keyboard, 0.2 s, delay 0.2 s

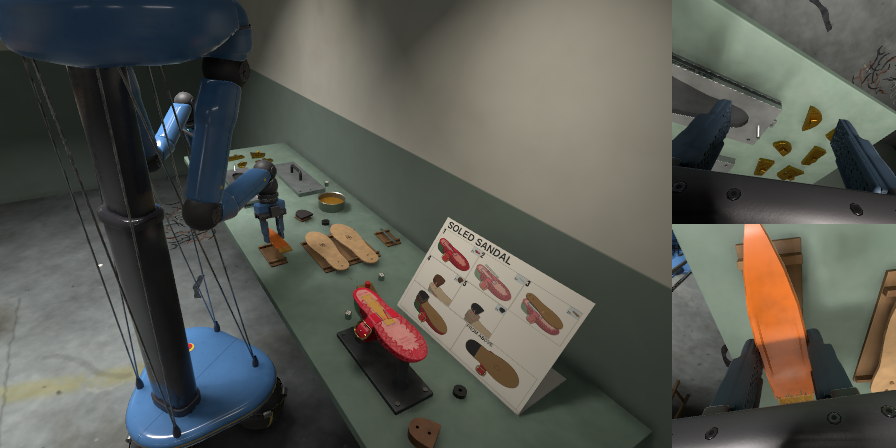R -183 743 1167, 13 96 -23, 83 3 56, 42. L -570 633 1697, 5 95 29, -78 -14 61, 94. Base. Camera 1641, 2 51 86, 100 -4 0

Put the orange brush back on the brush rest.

R> a1 f23 x10
